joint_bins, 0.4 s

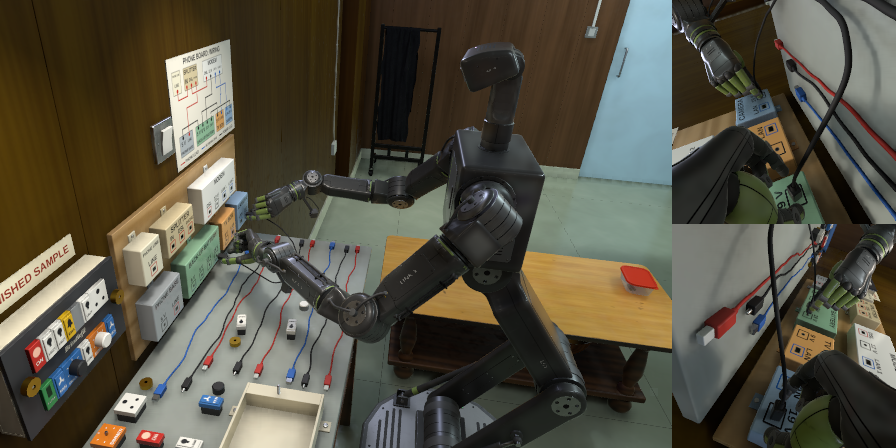R joints 36 30 -22 67 93 -40 -138, 686 -244 86, 93 2 -36, -2 100 0, 19, tips 15 24 124, 16 71 125, 6 44 74, -10 40 66, -22 39 59. L joints 43 17 -51 76 39 -21 -72, 668 12 82, 93 -1 -38, 0 100 -2, 19, tips 15 -23 124, 15 -71 126, 6 -44 74, -10 -40 66, -21 -39 59. Torso joints 420. Base. Camera 215 1097 794, 13 -88 -46, -98 -17 5

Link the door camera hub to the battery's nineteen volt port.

128 128 128 128 128 128 128 49 128 128 128 128 128 128 128 128 128 128 128 128 128 128 128 124 135 123 127 152 156 128 35 128 125 128 128 132 127 128 128 128 128 128 128 128 128 128 128 128 128 128
